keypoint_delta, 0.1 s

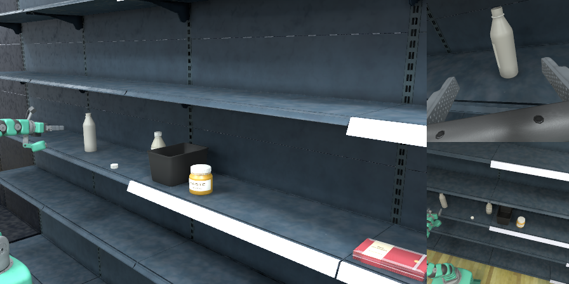R -793 374 2022, 51 16 84, 86 -2 -52, 110. Camera 541, 0 22 98, 100 0 0

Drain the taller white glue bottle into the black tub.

R517509522500500500500500500
